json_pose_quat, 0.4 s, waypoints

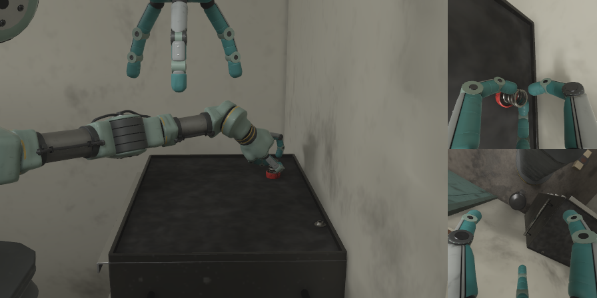R 451 48 385, 0 0 -100, 0 100 0, 142, tips 0 -82 147, 71 41 147, -71 41 147. L 669 752 40, 58 50 -64, 49 42 77, 23, tips 0 19 131, 18 -8 132, -18 -8 132. Camera 492 -645 474, 2 96 -27, 100 -2 0
{"right": {"position": [0.451, 0.048, 0.385], "rotation": [0.001, 0.001, -1.000, 0.001], "gripper": 0.142, "thumb": [0.000, -0.082, 0.147], "index": [0.071, 0.041, 0.147], "middle": [-0.071, 0.041, 0.147]}, "left": {"position": [0.669, 0.752, 0.040], "rotation": [0.177, 0.379, 0.822, 0.386], "gripper": 0.023, "thumb": [0.000, 0.019, 0.131], "index": [0.018, -0.008, 0.132], "middle": [-0.018, -0.008, 0.132]}}

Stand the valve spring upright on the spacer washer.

{"left": {"position": [0.669, 0.752, 0.044], "gripper": 0.040, "thumb": [0.000, 0.029, 0.132], "index": [0.025, -0.014, 0.132], "middle": [-0.025, -0.014, 0.132]}}
